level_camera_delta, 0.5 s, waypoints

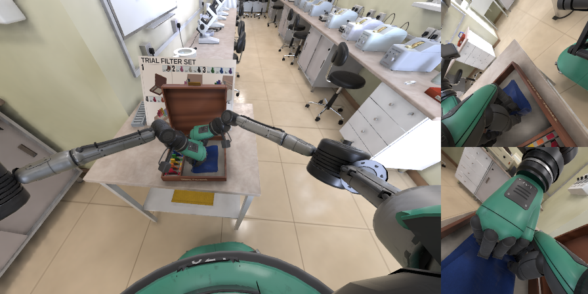R -103 513 411, -23 97 5, -97 -23 -5, 0, tips 15 38 124, 20 53 126, 5 50 125, -12 47 122, -28 49 109. L -100 513 333, -20 96 18, -98 -19 -4, 0, tips 13 -38 125, 20 -52 126, 3 -51 126, -13 -48 122, -28 -49 110. Base. Head -7 46. Camera 546, 1 77 64, 100 -1 0

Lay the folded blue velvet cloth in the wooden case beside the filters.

R500497501500500500526t500482500i501519500m499522500r499528502l499525501 L500497500500500500516t502511499i501487499m501483500r500479500l500478500 B500500500 E501500
